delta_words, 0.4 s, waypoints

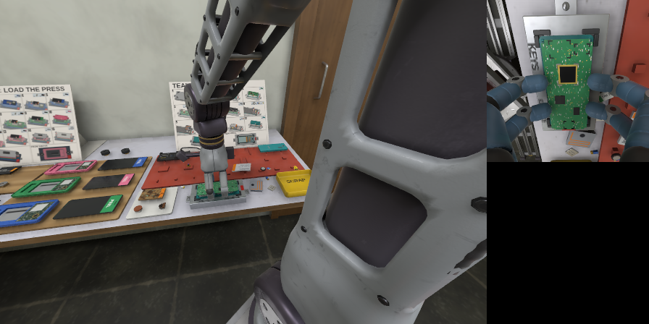R -76 336 359, 1 100 0, -17 0 99, 40, tips 18 -28 131, 18 28 130, -18 28 131, -18 -28 130. Base. Head -41 34. Camera 368, 0 56 83, 100 0 0

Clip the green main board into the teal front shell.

R down 9 close 15t500504498i500494498m500495498r500505499 B500500500
